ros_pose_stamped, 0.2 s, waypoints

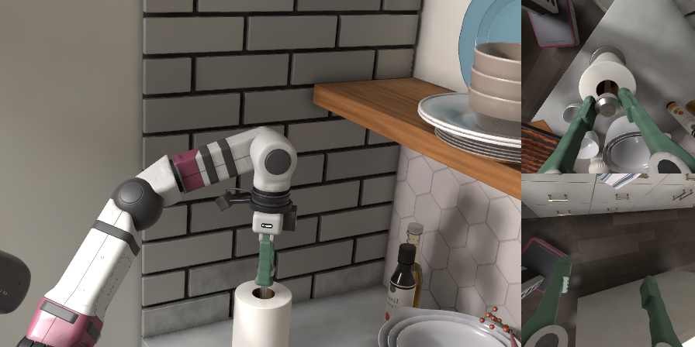R 291 -290 248, 43 -3 -90, 34 -92 19, 100. L 313 504 281, 0 0 -100, -18 98 0, 32. Camera 592 -570 863, -25 91 -34, 96 29 6
right_pose: {position: {x: 0.2907, y: -0.2900, z: 0.2476}, orientation: {x: 0.956, y: 0.190, z: 0.216, w: 0.057}}
right_gripper: {position: 0.1000}
left_pose: {position: {x: 0.3134, y: 0.5041, z: 0.2810}, orientation: {x: -0.092, y: 0.996, z: 0.000, w: 0.001}}
left_gripper: {position: 0.0320}

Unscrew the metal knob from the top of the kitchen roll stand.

right_pose: {position: {x: 0.2901, y: -0.2898, z: 0.2479}, orientation: {x: 0.956, y: 0.190, z: 0.216, w: 0.057}}
left_pose: {position: {x: 0.3120, y: 0.5043, z: 0.2809}, orientation: {x: -0.095, y: 0.995, z: 0.000, w: 0.001}}
left_gripper: {position: 0.0471}
